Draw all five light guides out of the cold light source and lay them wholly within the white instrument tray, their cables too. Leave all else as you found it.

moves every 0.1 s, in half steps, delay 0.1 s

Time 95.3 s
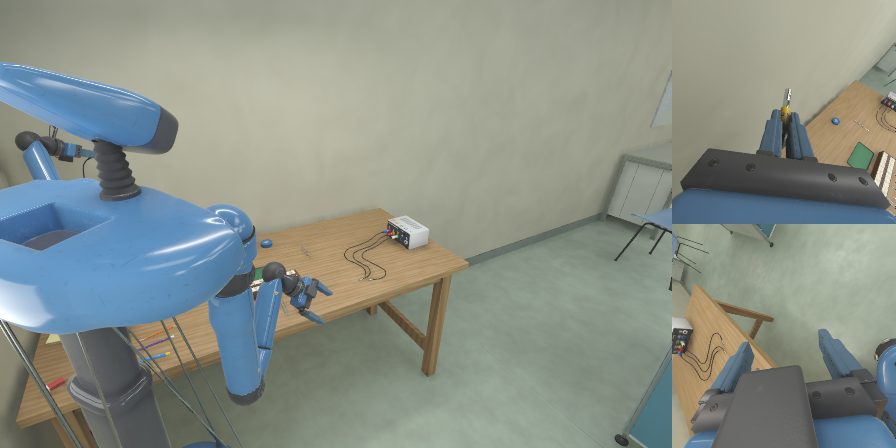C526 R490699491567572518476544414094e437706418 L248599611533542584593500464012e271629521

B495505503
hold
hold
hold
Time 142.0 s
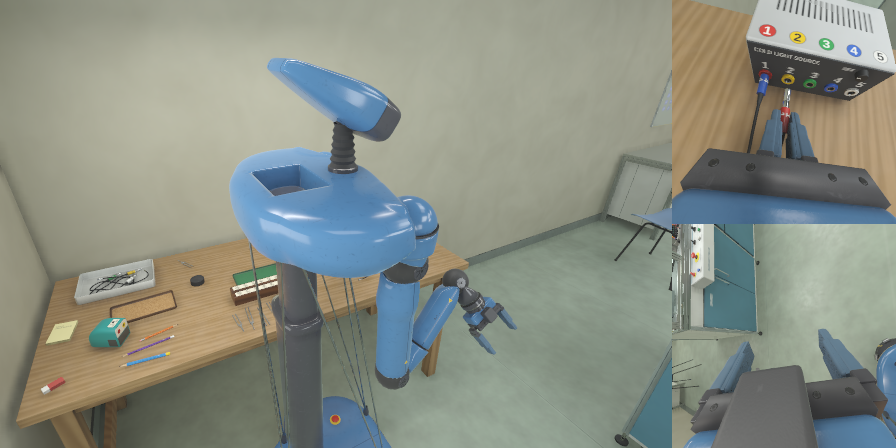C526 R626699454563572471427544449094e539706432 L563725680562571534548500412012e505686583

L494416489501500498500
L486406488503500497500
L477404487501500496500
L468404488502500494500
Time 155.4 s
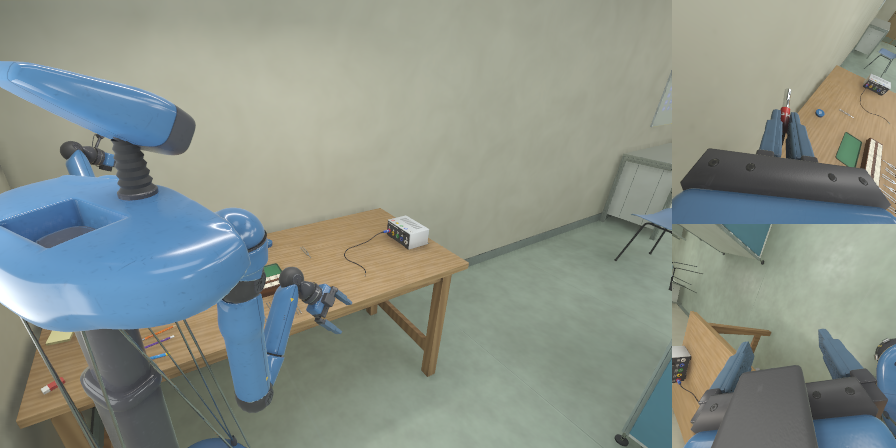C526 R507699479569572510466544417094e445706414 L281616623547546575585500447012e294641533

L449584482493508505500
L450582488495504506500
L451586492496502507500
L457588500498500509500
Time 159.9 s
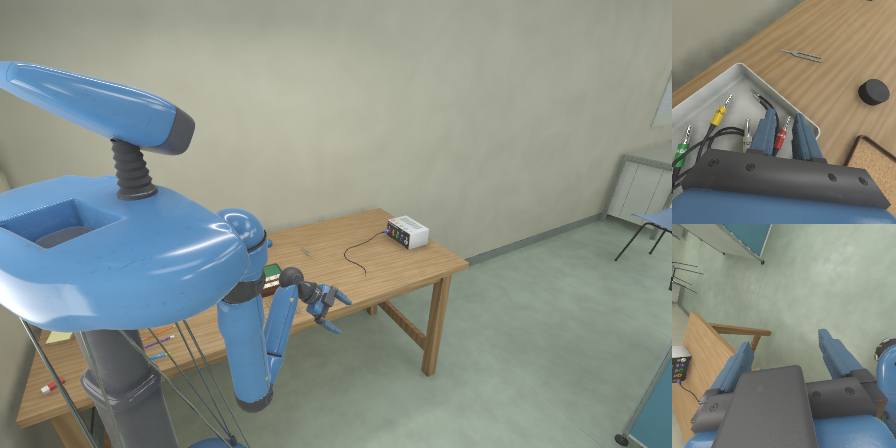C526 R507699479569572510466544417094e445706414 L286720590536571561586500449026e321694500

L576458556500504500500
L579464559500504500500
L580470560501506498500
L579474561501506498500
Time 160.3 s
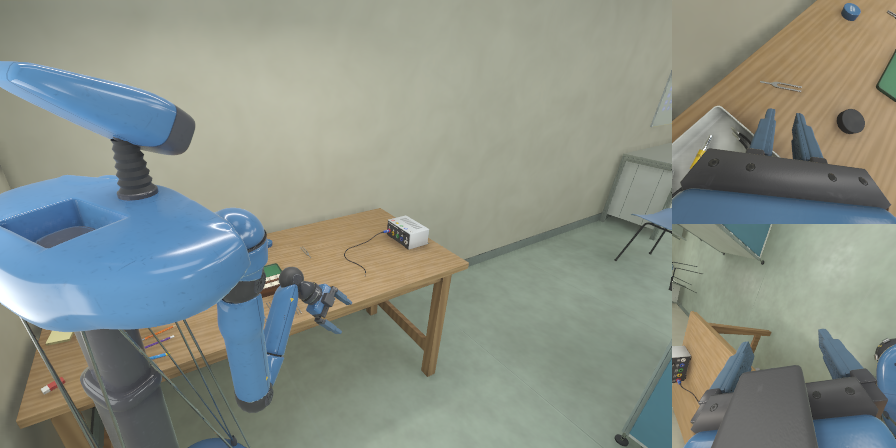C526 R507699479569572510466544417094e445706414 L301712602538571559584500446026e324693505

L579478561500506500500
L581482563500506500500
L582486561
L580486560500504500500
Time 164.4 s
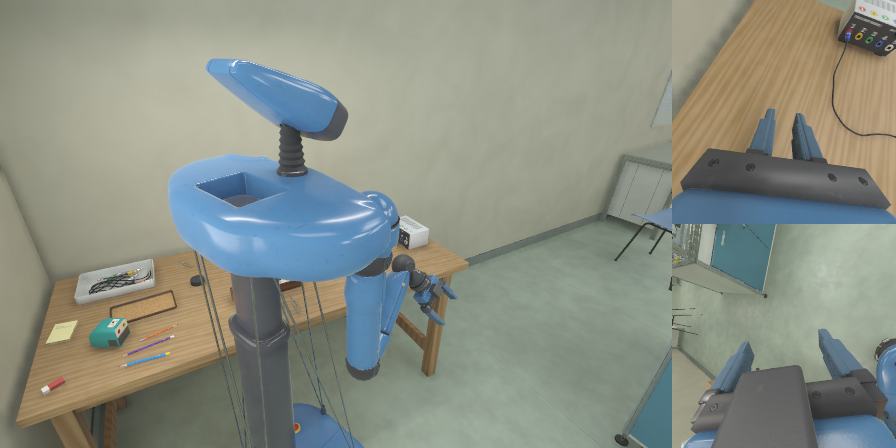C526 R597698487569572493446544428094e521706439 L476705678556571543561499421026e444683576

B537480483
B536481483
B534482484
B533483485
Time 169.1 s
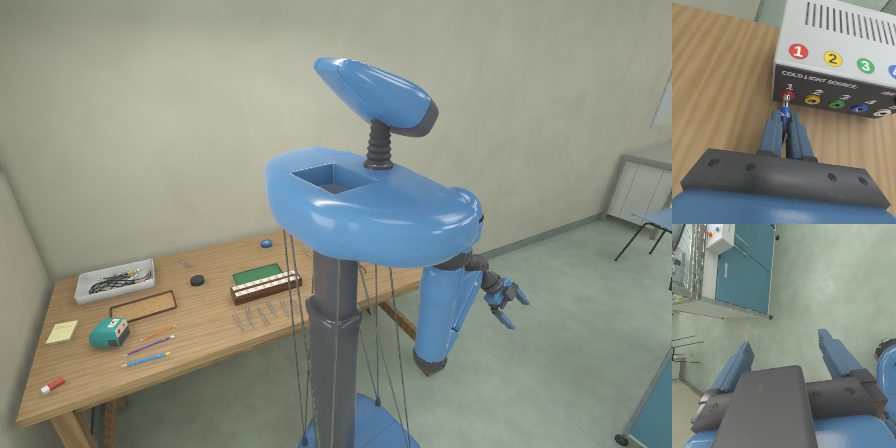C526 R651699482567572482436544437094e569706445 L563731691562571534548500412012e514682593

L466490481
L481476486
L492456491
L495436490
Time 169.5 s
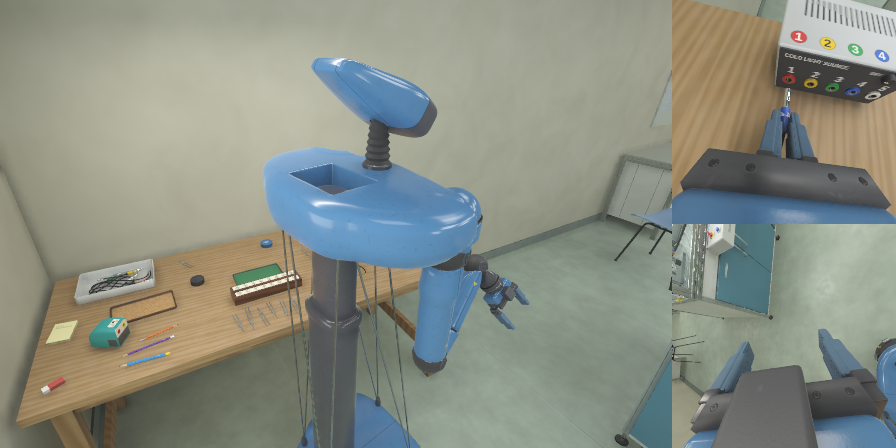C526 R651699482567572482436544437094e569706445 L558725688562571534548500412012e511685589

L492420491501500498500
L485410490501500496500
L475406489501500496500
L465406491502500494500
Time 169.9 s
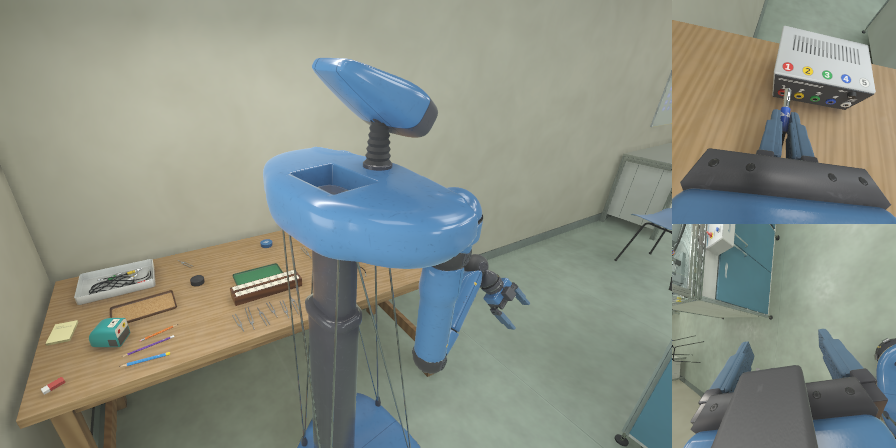C526 R651699481567572482436544437094e569706445 L555706686563569535548500412012e510686588

L458410490502500494500
L455410490502500494500
L454410492502498494500
L453410493504498493500
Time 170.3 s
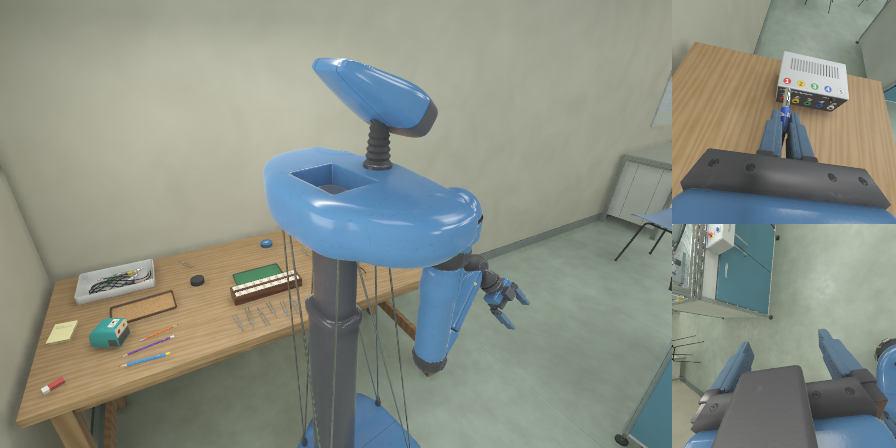C526 R651699482567572482436544437094e569706445 L545686684566566537549500413012e505684591

L454410494504500493500
L457408494502500494500
L460406497502500494500
L463406497502500494500
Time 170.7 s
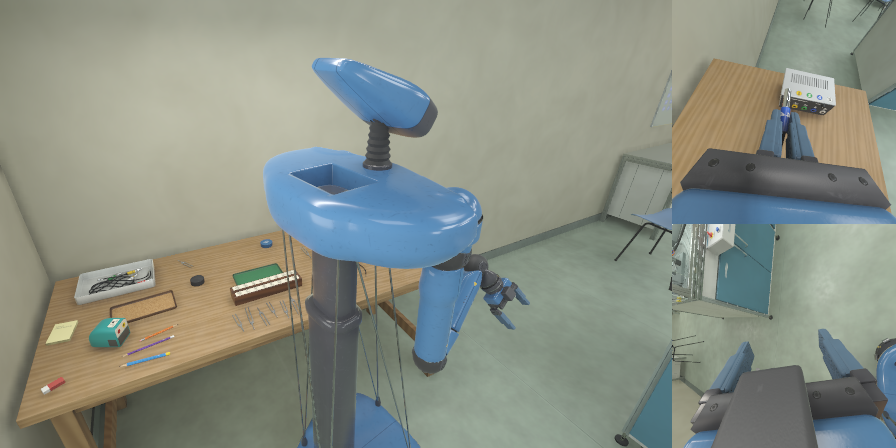C526 R651699482567572482436544437094e569706445 L535666682568561539550500413012e500679596

L464406498502498494500
L466404497502498494500
L469404496504500493500
L470404498504500493500
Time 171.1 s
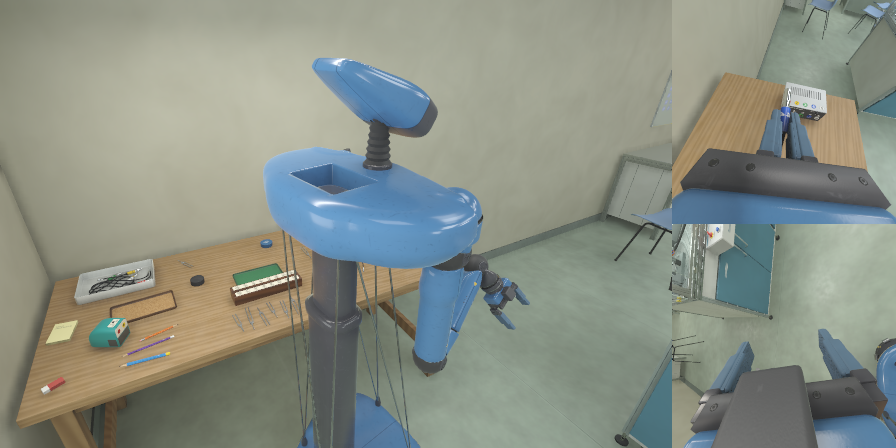C526 R651699482567572482436544437094e569706445 L528645681571557541550500414012e494670603

L471402496504498493500
L476402494504498493500
L476402494505498494500
L476402497505498494500
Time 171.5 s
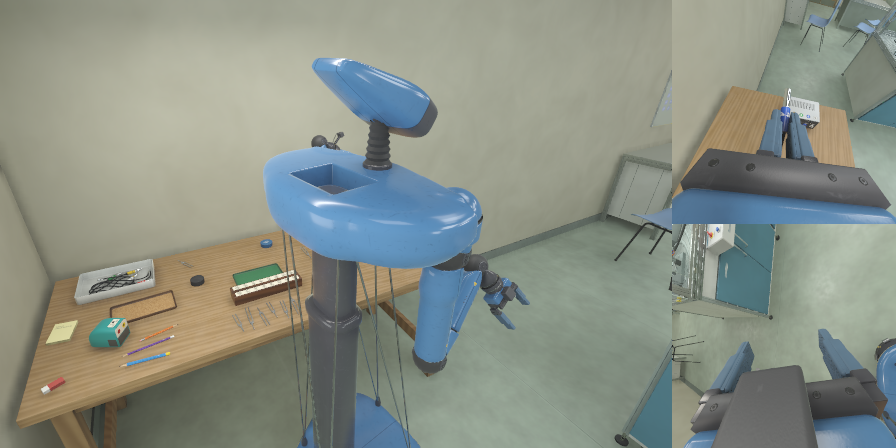C526 R651699482567572482436544437094e569706445 L523626681573553544552500414012e490662608

L475406502505498491500
L469420518505498491500
L463436536505498491500
L454452555504498493500
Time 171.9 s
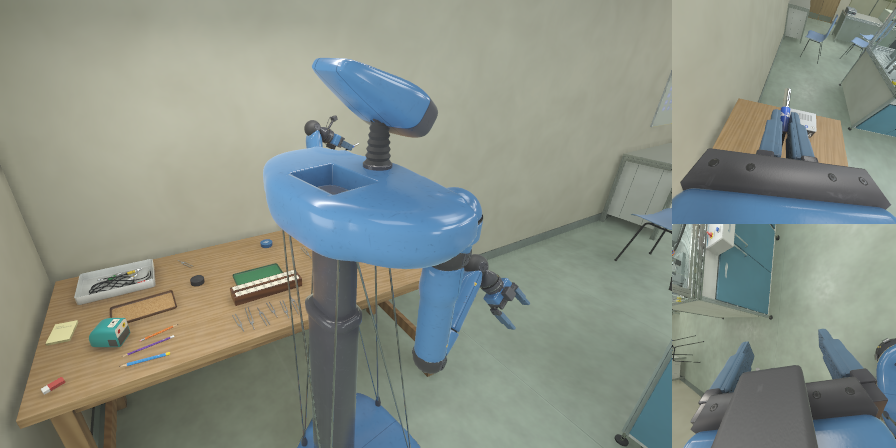C526 R651699481567572482436544437094e569706445 L515606684575546547553500415012e482646615

L448464566504498495500
L450476563504498495500
L460486555
L467492543
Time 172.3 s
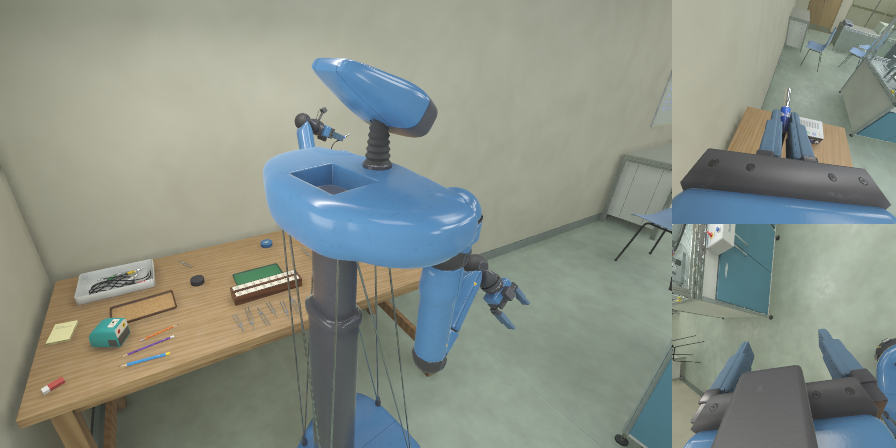C526 R651699482567572482436544437094e569706445 L506600696577543548553499415012e478635616

L477494533501498498500
L487498518
L495498506
hold
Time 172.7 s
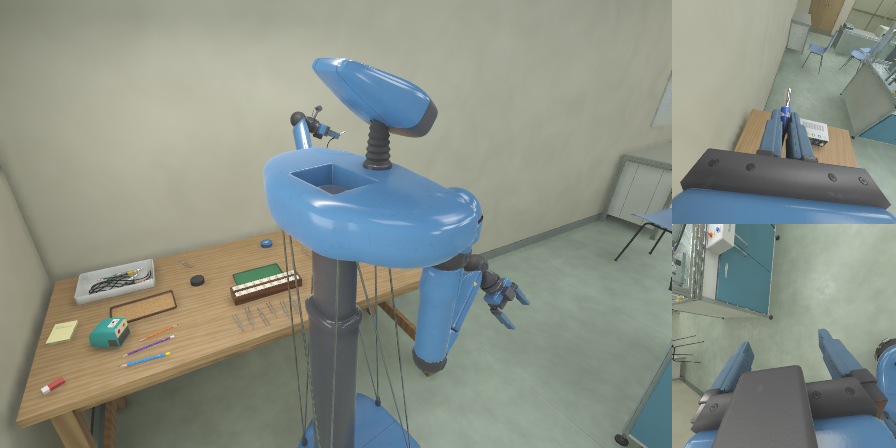C526 R651699482567572482436544437094e569706445 L501599702577542548553500415012e475628617

hold
hold
hold
hold
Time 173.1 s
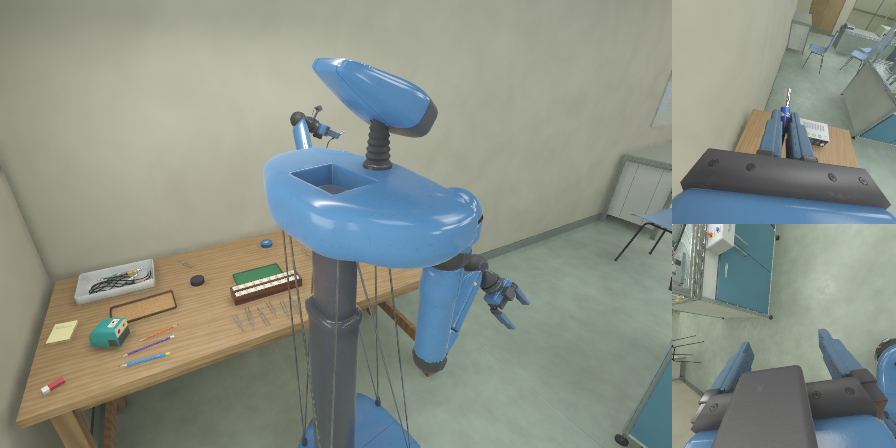C526 R651699482567572482436544437094e569706445 L501599702577542549554500416012e475628617

hold
hold
hold
hold
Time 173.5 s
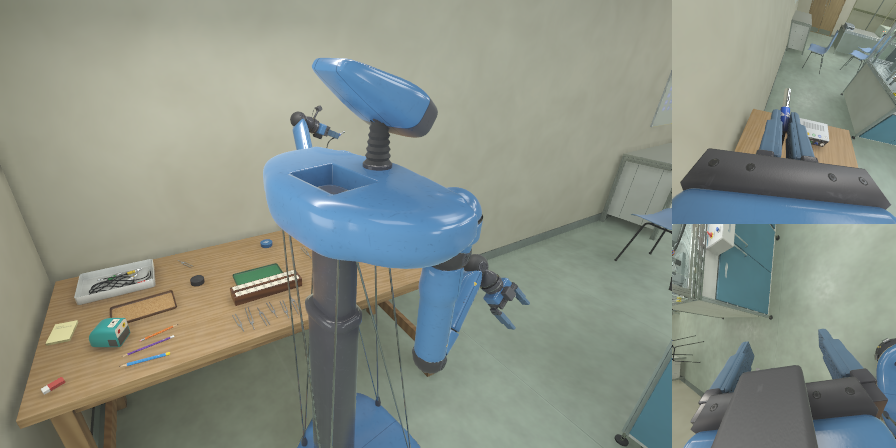C526 R651699482567572482436544437094e569706445 L501599702577542549554500416012e475628617

hold
hold
hold
hold
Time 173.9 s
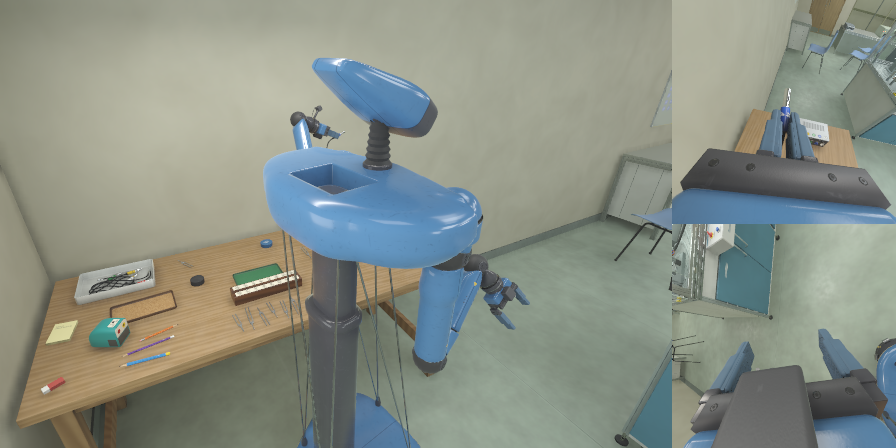C526 R651699482567572482436544437094e569706445 L501599702577542549554500416012e475628617

hold
hold
hold
hold
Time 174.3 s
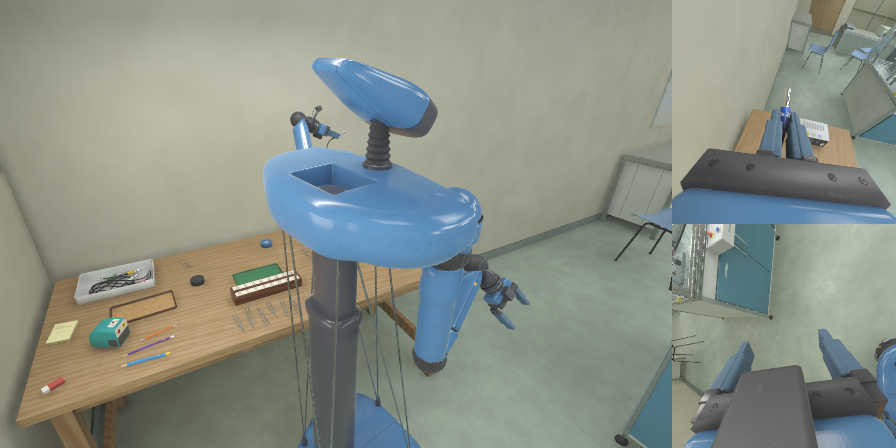C526 R651699482567572482436544437094e569706445 L501599702577542549554500416012e475628617

hold
hold
hold
B498501501
B495503503
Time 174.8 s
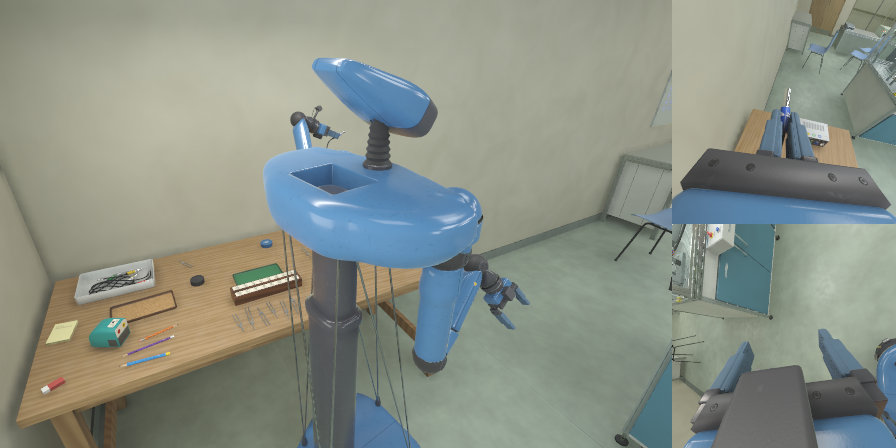C526 R651699482567572482436544437094e569706445 L501599702577542549554500416012e475628617

B491506506
B487508508
B483510511
B479512513
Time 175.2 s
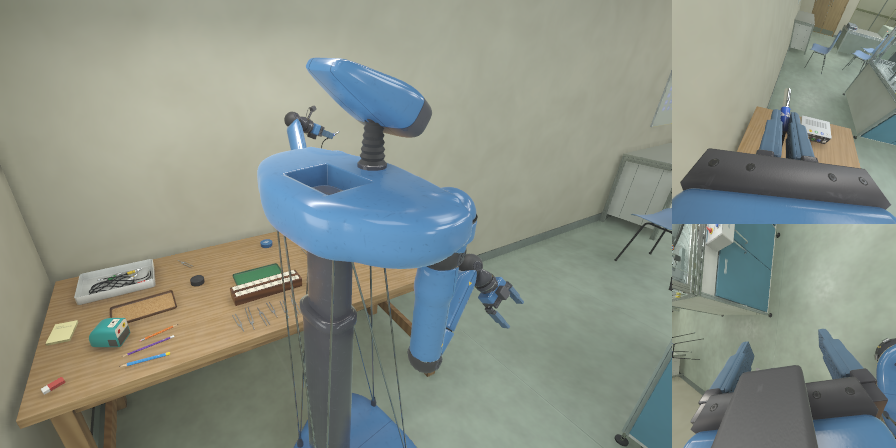C526 R644699484568572484438544436094e563706446 L489599701575542550556500417012e465628615

B475515515
B472517518
B469518520
B466520521
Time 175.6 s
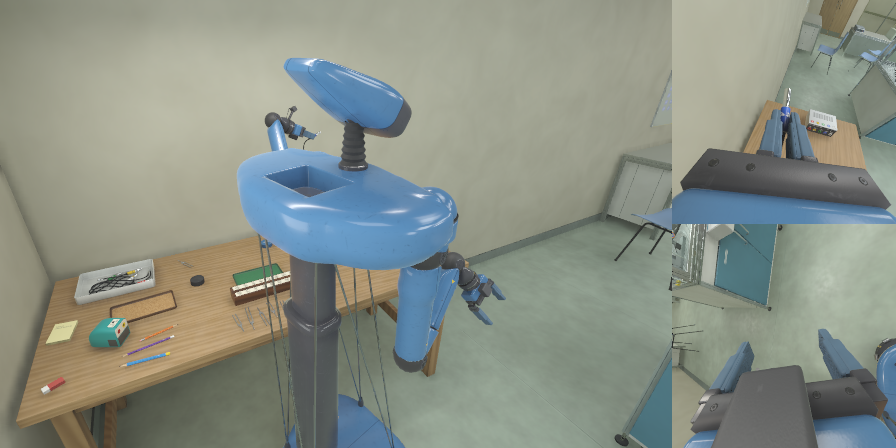C526 R632699488568572487441544433094e554706446 L467599698573542554560500420012e450628612

B463522523
B461523525
B459523526
B457524527
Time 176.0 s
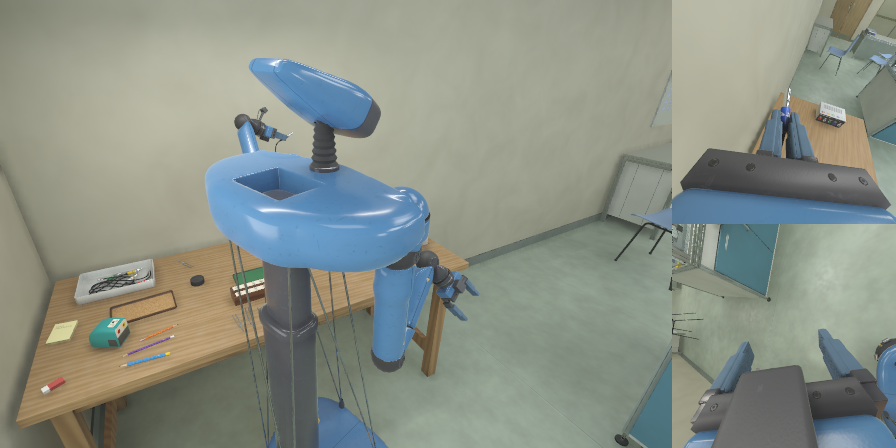C526 R612699494569572492446544429094e538706446 L432599691569542559565500424012e422628604

B456525528
B456526528
B455527529
B454527529
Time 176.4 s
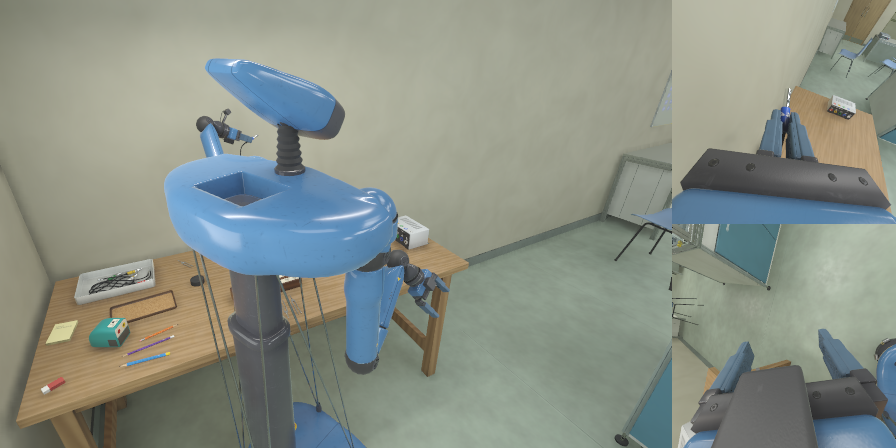C526 R585699498569572499453544424094e514706444 L386599677563542565572500431012e381628588

B454526528
B455526528
B456525528
B458524527
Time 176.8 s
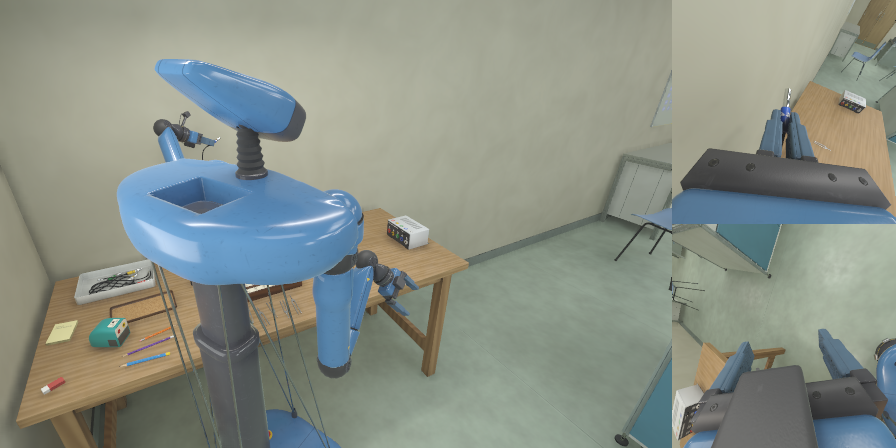C526 R562698500569572504459544420094e499706441 L351599663558542570577500437012e357628576

B460523525
B462523524
B464522523
B466520522
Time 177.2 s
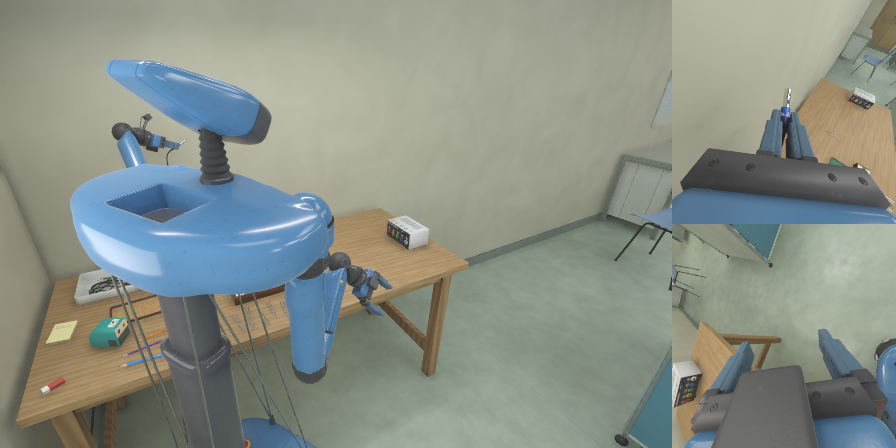C526 R538699500569572510466544417094e477706435 L314599644552542575582500443012e323628556

B469518519
B473516517
B477514515
B480512513
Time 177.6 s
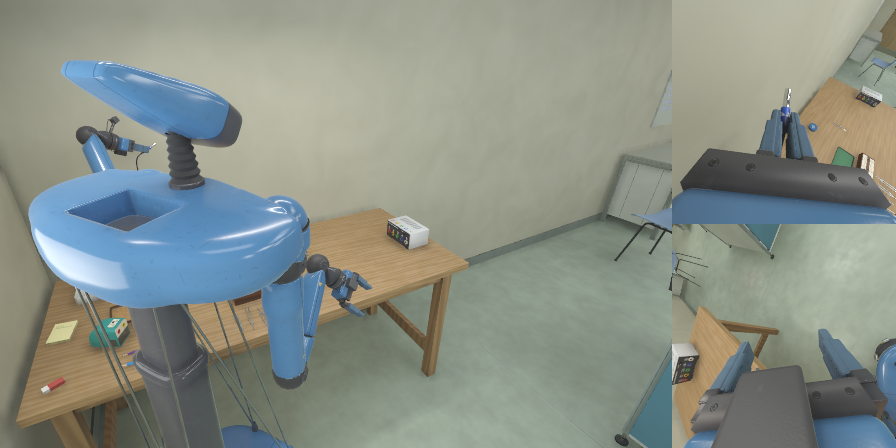C526 R524698499568572514470545416094e468706432 L292599632548542577585499448012e309628546

B484510510
B488507508
B492505505
B496502503
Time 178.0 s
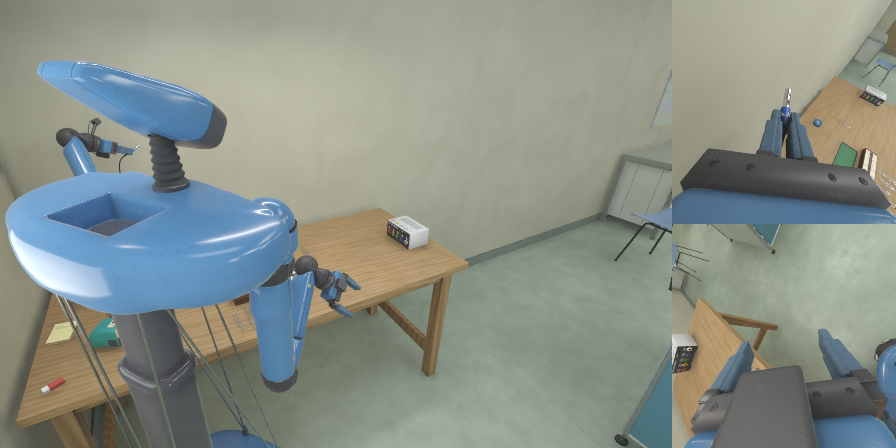C526 R515698498568572516473545415094e460706429 L280599624546542579587499450012e297628537

hold
hold
hold
hold
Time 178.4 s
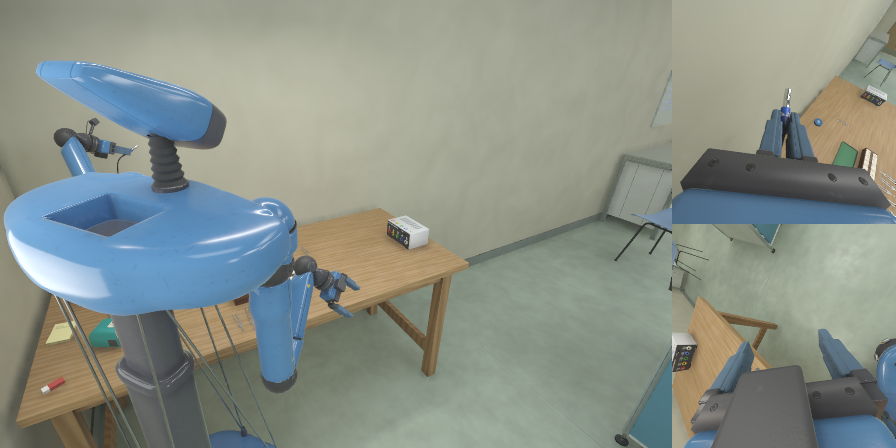C526 R515699499568572516473544415094e460706429 L280599624545542579587500450012e297628537

hold
hold
hold
hold
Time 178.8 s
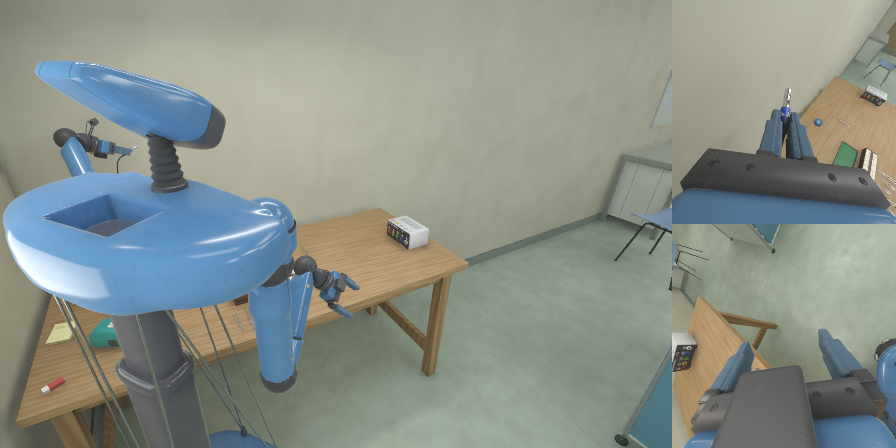C526 R515698499568572516473544415094e460706429 L280599624545542579587500450012e297628537

hold
hold
hold
hold
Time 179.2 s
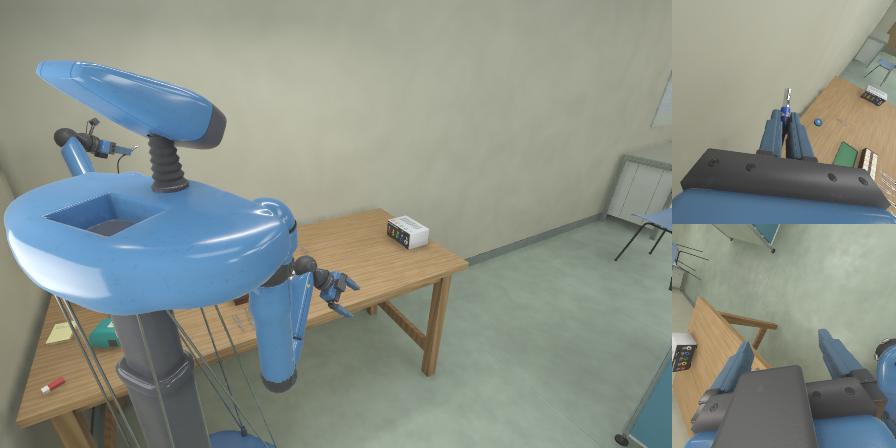C526 R515699499568572516473544415094e460706429 L280599624545542579587500450012e297628537

hold
hold
hold
hold
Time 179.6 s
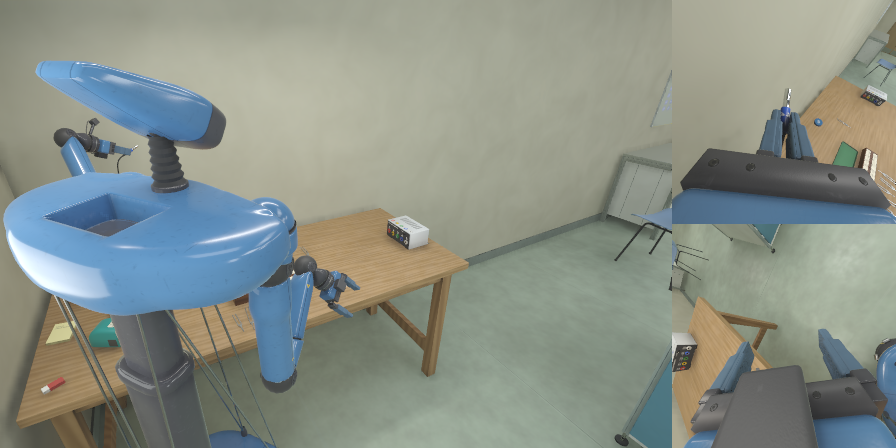C526 R515699499568572516473544415094e460706429 L280599624545542579587500450012e297628537

hold
hold
hold
hold
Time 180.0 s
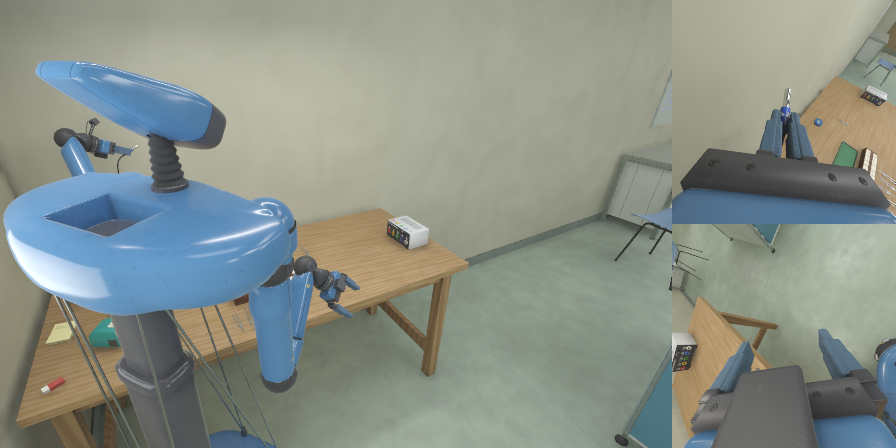C526 R515699499568572516473544415094e460706429 L280599624545542579587500450012e297628537

hold
hold
hold
hold
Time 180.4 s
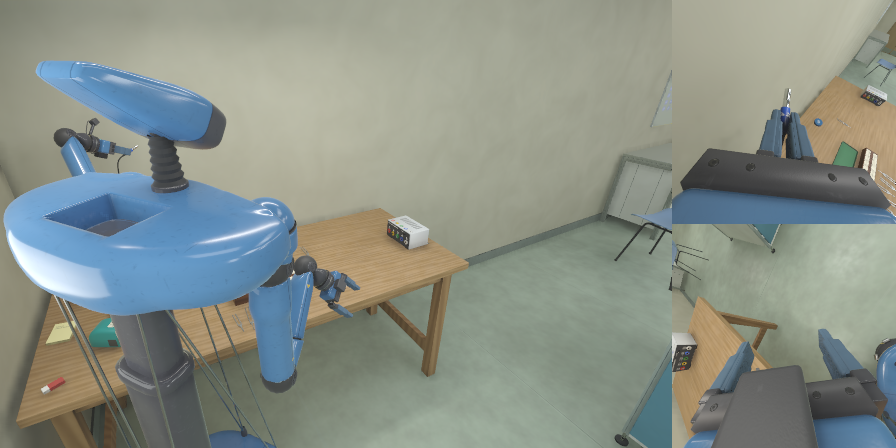C526 R515699499568572516473544415094e460706429 L280599624545542579587500450012e297628537

hold
hold
hold
hold
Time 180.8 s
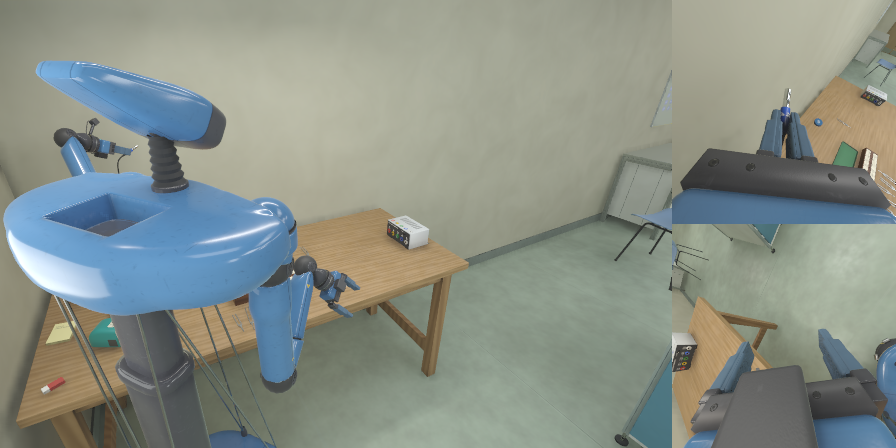C526 R515699499568572516473544415094e460706429 L280599624545542579587500450012e297628537

hold
hold
hold
hold
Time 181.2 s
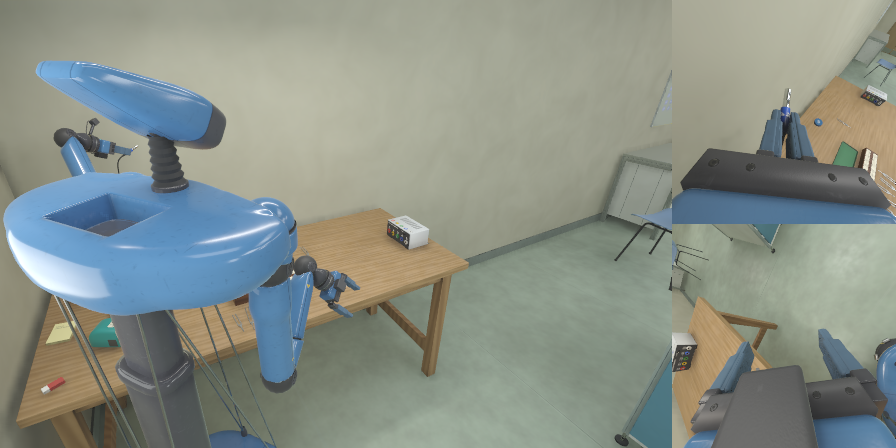C526 R515699499568572516473544415094e460706429 L280599624545542579587500450012e297628537

hold
hold
hold
hold
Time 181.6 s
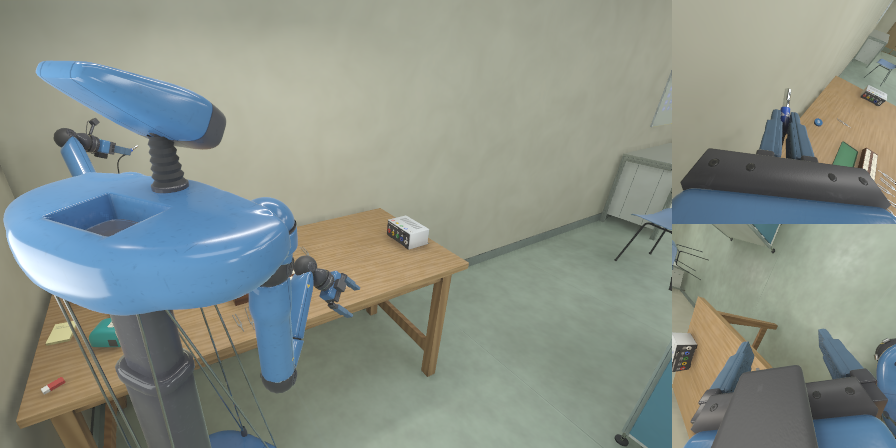C526 R515699499568572516473544415094e460706429 L280599624545542579587500450012e297628537

hold
hold
hold
hold
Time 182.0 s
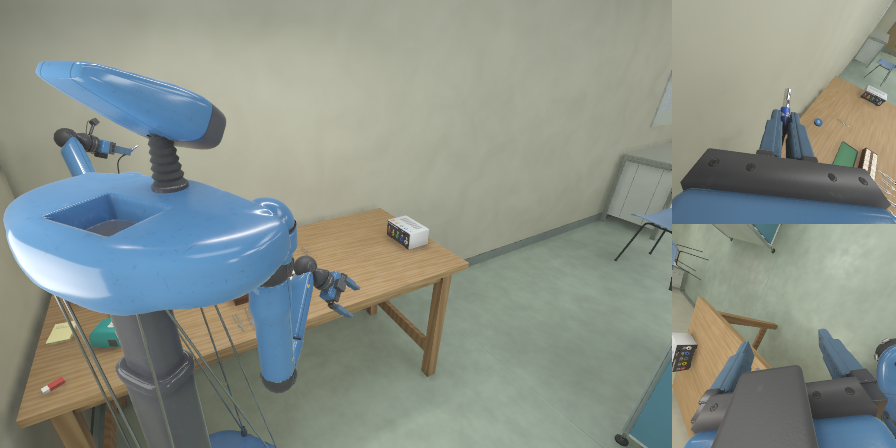C526 R515699499568572516473544415094e460706429 L280599624545542579587500450012e297628537

hold
hold
hold
hold
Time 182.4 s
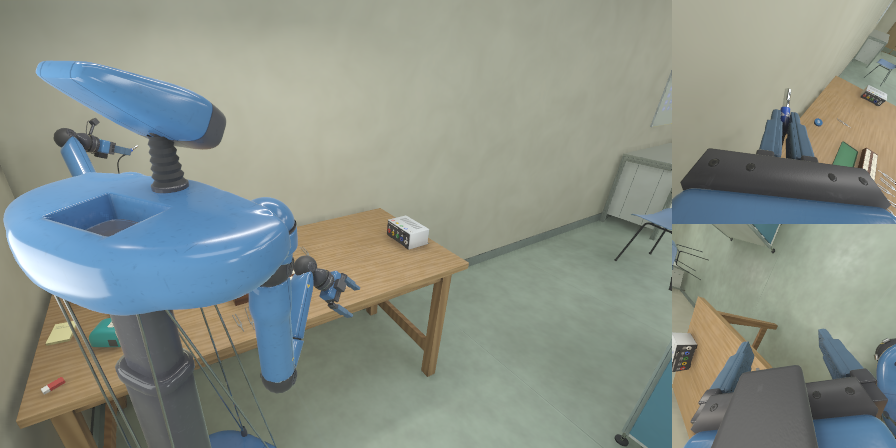C526 R515699499568572516473544415094e460706429 L280599624545542579587500450012e297628537

hold
hold
hold
hold
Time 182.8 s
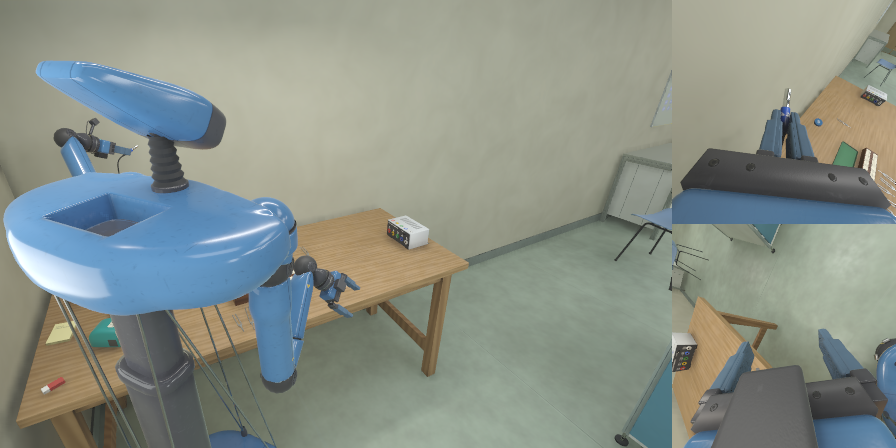C526 R515699499568572516473544415094e460706429 L280599624545542579587500450012e297628537

hold
hold
L499516504499500502500
L498536511497500503500
L494556513499500504500
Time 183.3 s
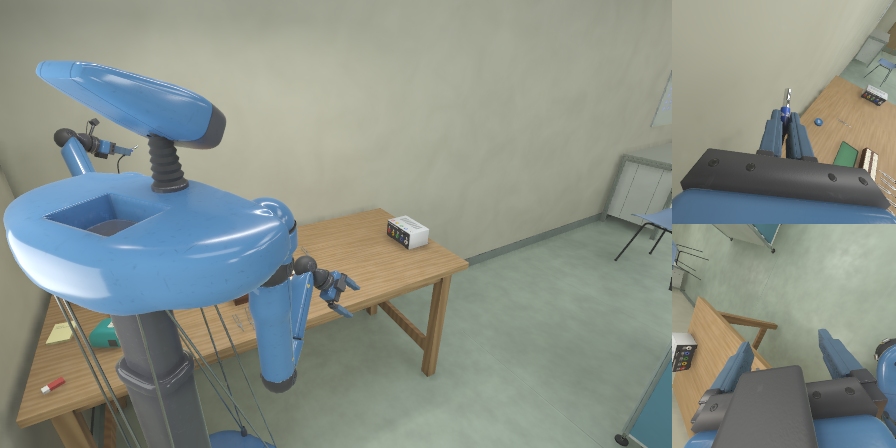C526 R515699499568572516473544415094e460706429 L280601624545543579587500450012e297629537

L487568512498502506500
L475580504496502507500
L464584495495500509500
L454582483494498510500
